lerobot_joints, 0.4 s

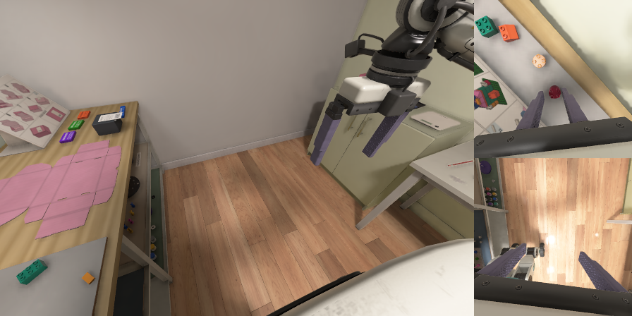R joints 116 79 -87 120 -71 111 -126, 330 -360 307, 0 0 -100, -16 -99 0, 128. L joints 73 94 -104 45 114 -70 -90, 200 790 56, 0 0 -100, 59 81 0, 44. Torso joints 392. Base. Head -20 43. Camera 147 -29 566, 68 -25 -69, -35 -94 0
{"right_j1.pos": 115.7, "right_j2.pos": 79.2, "right_j3.pos": -87.5, "right_j4.pos": 120.2, "right_j5.pos": -71.0, "right_j6.pos": 111.2, "right_j7.pos": -125.8, "right_grip.pos": 100, "left_j1.pos": 73.3, "left_j2.pos": 94.1, "left_j3.pos": -104.3, "left_j4.pos": 45.2, "left_j5.pos": 113.9, "left_j6.pos": -69.7, "left_j7.pos": -89.7, "left_grip.pos": 34, "t1.pos": 392.5, "forward.pos": 0.0, "left.pos": 0.0, "turn_left.pos": 0.0, "pan.pos": -20.5, "tilt.pos": 43.4}

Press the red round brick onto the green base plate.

{"right_j1.pos": 115.6, "right_j2.pos": 79.2, "right_j3.pos": -87.5, "right_j4.pos": 120.2, "right_j5.pos": -71.0, "right_j6.pos": 111.2, "right_j7.pos": -125.8, "right_grip.pos": 100, "left_j1.pos": 71.2, "left_j2.pos": 91.5, "left_j3.pos": -107.5, "left_j4.pos": 42.6, "left_j5.pos": 118.9, "left_j6.pos": -66.9, "left_j7.pos": -91.3, "left_grip.pos": 34, "t1.pos": 392.4, "forward.pos": 0.0, "left.pos": 0.0, "turn_left.pos": 0.0, "pan.pos": -20.5, "tilt.pos": 43.4}
